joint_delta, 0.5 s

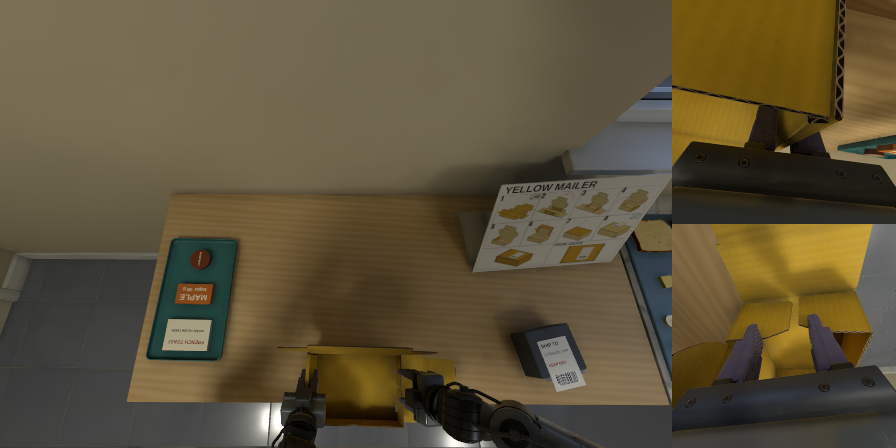R joints -19 57 -56 123 -12 -45 -6, 127 -167 918, 12 29 -95, -99 2 -12, 52. L joints -20 24 -80 97 67 -30 21, 144 67 882, 62 -5 -78, 3 100 -4, 19. Torso joints 736. Base. Head 0 69. Camera 216 0 1763, 36 0 -93, 0 -100 0

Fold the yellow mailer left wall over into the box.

R508486501479483493509502 L500483505488525487465481 T498 B500500500 E501500
